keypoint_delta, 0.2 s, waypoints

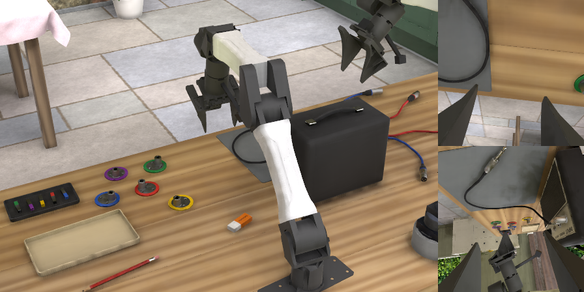R 334 736 1556, -66 66 -35, 49 4 -87, 75. L -18 811 1427, -8 95 30, -94 2 -33, 75. Camera 924, -1 52 85, 100 2 0

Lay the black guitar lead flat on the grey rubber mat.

R500500500500500500500500499 L498497498504499503496499501
